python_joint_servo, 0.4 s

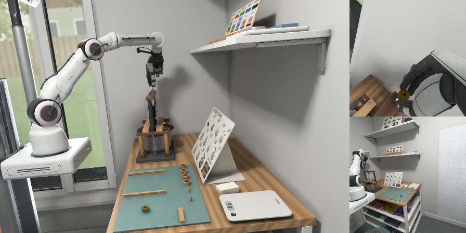R joints -40 39 51 8 90 -94, 515 547 410, -2 0 -100, -23 97 0, 20, tips 22 45 177, 34 87 178, 9 85 178, -14 61 79, -31 60 72. Torso joints 586. Base. Camera 589 -1141 554, 3 98 -21, 100 -5 -8
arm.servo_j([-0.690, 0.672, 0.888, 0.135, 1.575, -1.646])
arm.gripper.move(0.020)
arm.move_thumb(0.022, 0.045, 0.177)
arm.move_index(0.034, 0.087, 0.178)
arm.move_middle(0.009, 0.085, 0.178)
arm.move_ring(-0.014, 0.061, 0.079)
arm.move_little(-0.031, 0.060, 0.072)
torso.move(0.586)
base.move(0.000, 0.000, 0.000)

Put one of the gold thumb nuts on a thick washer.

arm.servo_j([-0.689, 0.678, 0.893, 0.141, 1.564, -1.649])
arm.gripper.move(0.005)
arm.move_thumb(0.023, 0.056, 0.174)
arm.move_index(0.033, 0.080, 0.176)
arm.move_middle(0.008, 0.080, 0.176)
arm.move_ring(-0.015, 0.061, 0.079)
arm.move_little(-0.030, 0.060, 0.072)
